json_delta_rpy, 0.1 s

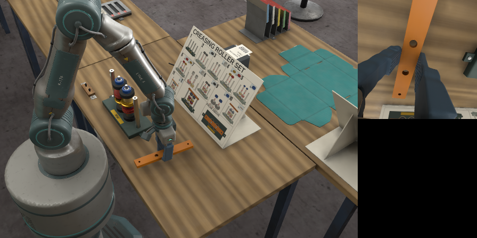R 313 -199 51, 1 6 -100, 32 94 6, 31. Base. Camera -264 -873 1111, 49 50 -71, 71 -70 0

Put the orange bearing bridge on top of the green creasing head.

{"arm": {"position": {"x": 3.6, "y": 13.6, "z": 22.2}, "rotation": {"roll": -0.5, "pitch": 0.2, "yaw": -5.8}, "grip": 0.25}}
